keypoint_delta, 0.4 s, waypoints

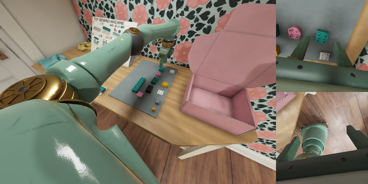R 412 194 -19, 0 100 0, 66 0 -75, 110. L 177 358 579, 0 100 -1, 55 1 84, 58. Base. Head 49 49. Camera 424, 0 75 66, 100 0 0

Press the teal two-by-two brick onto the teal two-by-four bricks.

R500500500 L498519497496499494508502515 B500500500
